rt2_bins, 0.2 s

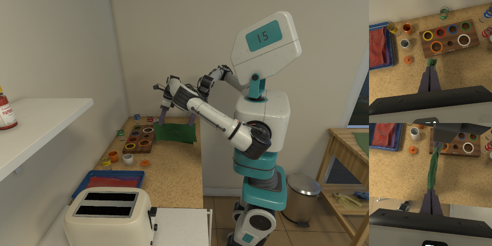R 406 -72 194, 33 9 -94, 27 -96 0, 2. L 575 -25 195, 33 9 -94, 27 -96 0, 2. Base. Camera 53 916 729, 33 -83 -45, -93 -36 -3

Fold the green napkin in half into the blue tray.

0 128 132 134 128 128 128 255 128 131 133 128 128 128 255 128 128 128
